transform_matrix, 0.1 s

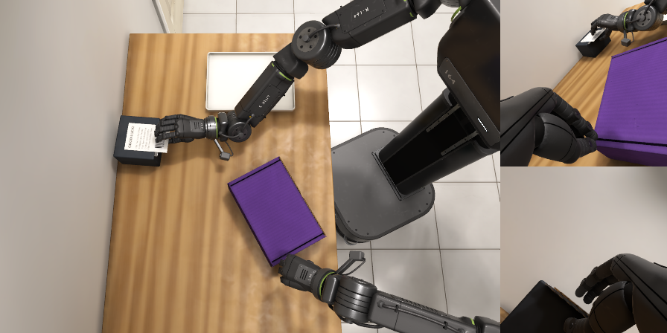R 728 -300 76, 84 -27 -47, 45 -14 88, 26, tips 13 20 105, 18 58 106, 3 59 105, -10 59 102, -23 61 92. L 569 134 138, -1 -12 -99, -67 73 -9, 0, tips 12 -35 104, 19 -43 105, 4 -41 105, -10 -42 102, -23 -44 92. Base. Camera 666 109 1056, -11 -24 -96, -90 43 0
right matrix: 0.308 0.449 0.839 0.728 0.951 -0.145 -0.272 -0.300 -0.001 0.882 -0.471 0.076; gripper: 0.026; thumb: 0.013 0.020 0.105; index: 0.018 0.058 0.106; middle: 0.003 0.059 0.105; ring: -0.010 0.059 0.102; little: -0.023 0.061 0.092
left matrix: -0.740 -0.673 -0.007 0.569 -0.667 0.735 -0.124 0.134 0.088 -0.088 -0.992 0.138; gripper: 0.000; thumb: 0.012 -0.035 0.104; index: 0.019 -0.043 0.105; middle: 0.004 -0.041 0.105; ring: -0.010 -0.042 0.102; little: -0.023 -0.044 0.092
base: 0.000 0.000 0.000

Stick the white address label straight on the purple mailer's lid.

right matrix: 0.309 0.449 0.838 0.728 0.951 -0.145 -0.273 -0.300 -0.001 0.881 -0.472 0.076; gripper: 0.015; thumb: 0.013 0.025 0.105; index: 0.018 0.052 0.106; middle: 0.003 0.054 0.105; ring: -0.010 0.054 0.102; little: -0.023 0.056 0.092
left matrix: -0.740 -0.673 -0.007 0.569 -0.667 0.735 -0.124 0.134 0.088 -0.087 -0.992 0.138; gripper: 0.001; thumb: 0.013 -0.038 0.103; index: 0.018 -0.040 0.105
